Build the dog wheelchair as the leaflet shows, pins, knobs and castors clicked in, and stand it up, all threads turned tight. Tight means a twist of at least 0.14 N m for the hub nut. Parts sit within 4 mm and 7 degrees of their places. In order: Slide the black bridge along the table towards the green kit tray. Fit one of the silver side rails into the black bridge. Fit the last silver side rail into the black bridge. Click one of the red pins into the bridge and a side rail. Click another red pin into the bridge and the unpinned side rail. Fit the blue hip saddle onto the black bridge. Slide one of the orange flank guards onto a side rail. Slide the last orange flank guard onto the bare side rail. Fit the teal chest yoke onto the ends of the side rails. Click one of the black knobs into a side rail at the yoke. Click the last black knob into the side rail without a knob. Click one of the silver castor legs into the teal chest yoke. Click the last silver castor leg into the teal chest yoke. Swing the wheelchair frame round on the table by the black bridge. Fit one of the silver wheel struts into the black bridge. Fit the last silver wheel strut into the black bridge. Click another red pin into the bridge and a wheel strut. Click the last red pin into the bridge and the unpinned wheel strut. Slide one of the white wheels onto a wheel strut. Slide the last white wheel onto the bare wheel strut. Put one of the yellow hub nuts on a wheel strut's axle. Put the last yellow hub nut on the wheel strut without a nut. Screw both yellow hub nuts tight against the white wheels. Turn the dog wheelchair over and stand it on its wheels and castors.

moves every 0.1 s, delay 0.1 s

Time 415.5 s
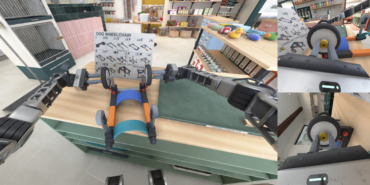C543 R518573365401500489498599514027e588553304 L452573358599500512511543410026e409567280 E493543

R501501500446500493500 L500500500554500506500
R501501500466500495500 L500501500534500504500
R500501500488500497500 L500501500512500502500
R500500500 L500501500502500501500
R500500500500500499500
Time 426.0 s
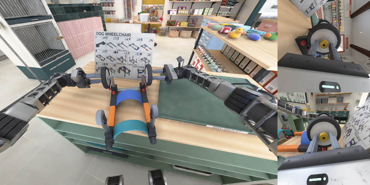C543 R517573365401500489489467594037e587558302 L453573358599500512503403475037e406563280 E493543

R500499500558500506500 L500500500442500494500
R500500500554499506500 L499500500446500494500
R500500500534499504500 L500500500466500496500
R500501500512500502500 L500500500
R500500500502500500500
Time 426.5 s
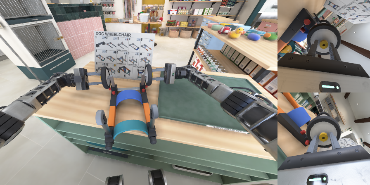C543 R517573365401500489496405532037e585561301 L452573358599500512493421561037e404561280 E493543

hold
R500500500496500499483 L500500500504500500484
R500501499476500498500 L500500500524500503500
R500500500455500495500e503493500 L500500500545500506500
R500500500444500494500 L500500500556500507500
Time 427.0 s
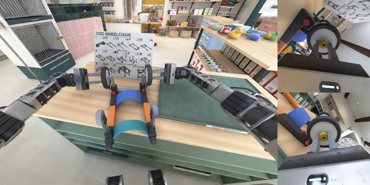C543 R517573365401500489495409540026e586561301 L453573358599500512494415553027e404562280 E493543

R500500500442501493500 L500501500558500507500
R500500500442501493491 L500501500558500507500
R500500500442500494500 L500501500558500507490e501502500
R500500500442500494500 L500501500558500507500
R500500500442500493500e502491503 L500501500558500507500
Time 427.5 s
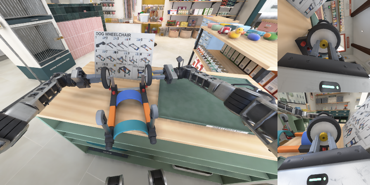C543 R517573365401500489489491599026e587558302 L453573358599500512506412452027e406564280 E493543

R500500500442501493500 L500500500558500507500
R501500501442501493500 L500500500557500507500
R501501501442500493500 L500500500558500507500
R501500501442500493500 L500500500558500507500
R501500500442500493500e501491503 L500500500558500507500
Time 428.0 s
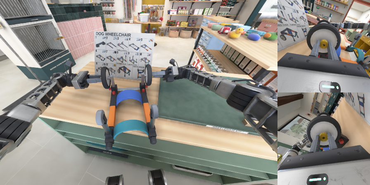C543 R517573365401500488494584554026e587554303 L453573358599500512512501401026e407566280 E493543

R501500500442501492500 L500500500558500507500
R501501500442500492500 L500500500558500507500
R501501500446500493500 L500500500554500507500
R501501501466500495500 L500500500534500505500
R501501501487500497500 L500501500513500502500
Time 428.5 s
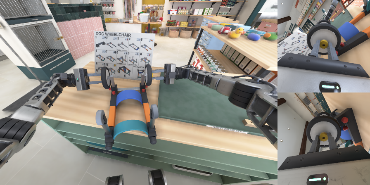C543 R517573365401499488505589454026e588551305 L453573358599500512506588452026e409568280 E493543

hold
hold
R500501500525500502511 L500501500476501498510
R500501500549500504500 L500501500452501495500
R501501500558500505500e502503498 L500499500442500494500
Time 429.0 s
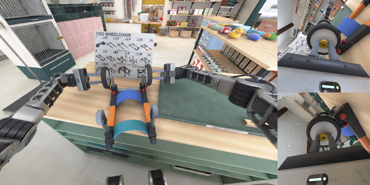C543 R517573365401500488505589456026e587551305 L453573358599500512506587451036e410568280 E493543

R500499500558500506500 L500499500442500493500
R499500500558500507500 L500499501442500493500
R500500500558499507500 L499500501442500494500
R500500499558499506500 L499500500442500494500
R500500500558500506500e501504498 L500500499442499493500
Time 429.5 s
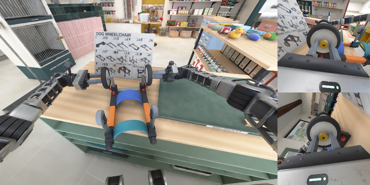C543 R517573365401501489494582557037e587554303 L453573358599500511511498401036e408566280 E493543

R500500500557500507500 L501500500442499493500
R500500500557500507500 L500500500442500493500
R500500500558500506500 L500499500442500493500
R500500500558500506500 L500500500442500493500
R500500500558499506500 L500500500443500493500
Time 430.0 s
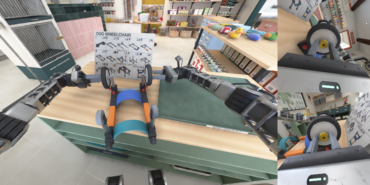C543 R517573365401500489489499599037e587558302 L453573358599500512506416446036e406564280 E493543

R500500500558499507500e497504500 L500501500442500494500
R500500500558499507500 L500500500442500494500
R500500500554500506500 L500500500446500494500
R499500500534500504500 L500500500466500496500
L500500500487500498500
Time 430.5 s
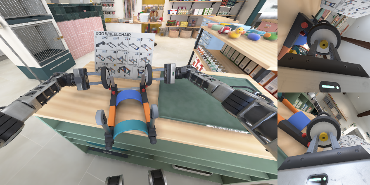C543 R517573365401500489496408538037e586560301 L453573358599500512494417555036e404562280 E493543

R500500500502500500500
L500500500
hold
R500501500495500499484 L500500500505500501484
R500501500476500497500 L500500500524500503500
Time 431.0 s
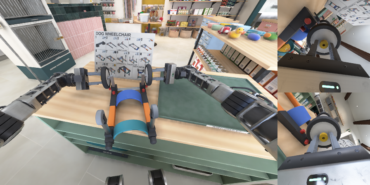C543 R517572365401500489497404527037e586561301 L453573358599500512492424565036e404561280 E493543

R500500500455500495500 L500500500545500505500
R500500500444500494500 L500500500556500506500
R500500500442501494500 L500500500558500507500
R500500500442501493500e504491502 L500500500558500507500
R500500500442500493490 L500500500558500507500
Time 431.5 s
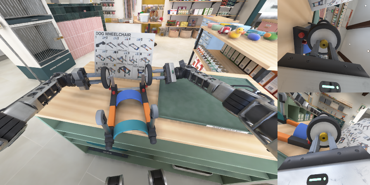C543 R517573365401500489490450586027e587559302 L453573358599500512501400493027e405563280 E493543

R500500500442500494500 L500500500558500507500
R500500500442501494500 L500501500558500507490
R500500500442500493500 L500500500558500507500
R501500500442500493500 L500500500558500507500
R501500500442500493500e502491503 L500500500558500507500
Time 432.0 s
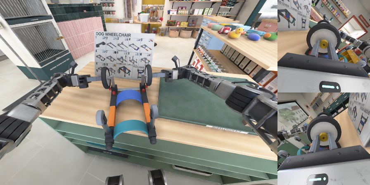C543 R517573365401500489491553584026e587556303 L453573358599500512511459409027e407566280 E493543

R501500500442501493500 L500500500558500507500
R501500501442501493500 L500500500558500507500
R501500501442500493500 L500500500558500507500
R500500501442500493500 L499500500558500507500
R501500500446500493500 L500500500554500507500
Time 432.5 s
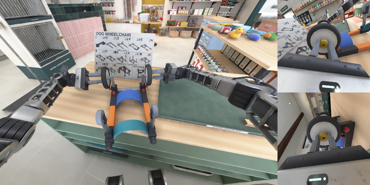C543 R517573365401500488501600493026e588552304 L453573358599500512510562422027e409568280 E493543

R501501500466500495500e500493502 L500500500534500504500
hold
R500500500498500499500
L500500500500500501500
hold
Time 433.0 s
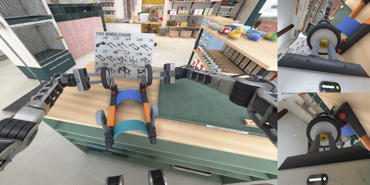C543 R517573365401500488507583444026e587550305 L453573358599499512505592462027e410569280 E493543

hold
R501500500524500502511 L499501500476500497510
R501500500548500505500 L499501500452500494500
R500501500558500506500 L500500500442500494500
R499500500558499506500 L500500500442500494500e493494500
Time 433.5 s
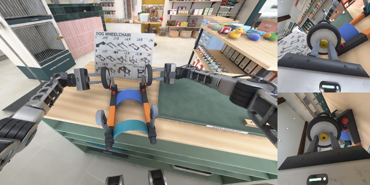C543 R517573365401501489504597475037e588551304 L453573358599499512509574434027e410568280 E493543

R500500500558499507500 L500500500442500493500
R500500500558500507500 L500500500441500493500
R500501500558500507500e500505498 L500500500441500493500
R500500500558500506500 L500499500442500493500
R499500500557500506500 L500500500442500493500
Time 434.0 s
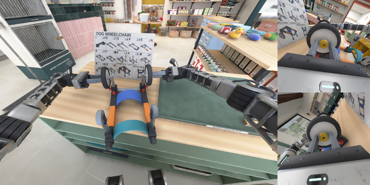C543 R517573365401501489492567574037e588555303 L453573358599500512512475404037e407566280 E493543

R500500500557500506500 L500500500442500493500
R500500500558499507500 L500500500441500493500
R500499500558499507500 L500500500441500493500
R500500500558500506500e499504499 L500500500442500494500
R500500500558500506500 L500500500446500494500
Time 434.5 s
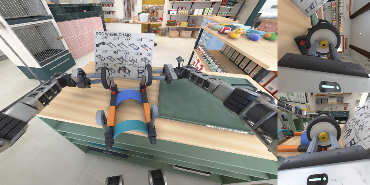C543 R517573365401500489490467594037e587559302 L453573358599500512502403478037e405564280 E493543

R500500500558499506500 L500500500466500496500
R500501500554499506500 L500501500487500499500
R500500500534500504500 L500500500498500500500
hold
R500499500502500500500 L500500500
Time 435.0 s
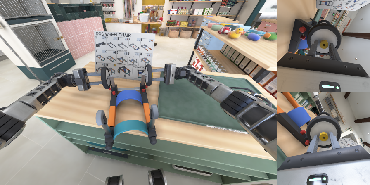C543 R517573365401500489496405532037e585561301 L453573358599500512497404529037e404562280 E493543

hold
hold
R500500500479500498463 L500500500521500502463
R500500500458500496500 L500500500542500505500
R500500500449500494500 L500500500550500506500
